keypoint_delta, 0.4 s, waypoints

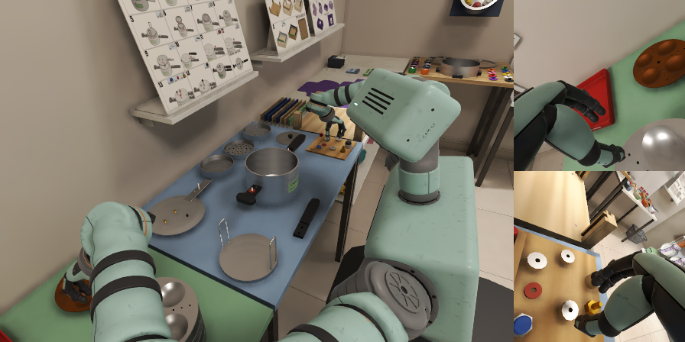R 301 610 1138, 0 100 -1, 93 0 36, 40, tips 13 13 104, 20 66 105, 6 66 105. L -309 469 317, 0 100 0, 100 0 -7, 44, tips 12 -11 105, 17 -67 105, 3 -68 105. Base. Camera 685, -3 56 83, 100 5 0

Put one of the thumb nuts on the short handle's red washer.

R500554498497500500505499504t500501500i500499500m500499500 L500500500496500500504500500t500500500i500501500m500500500
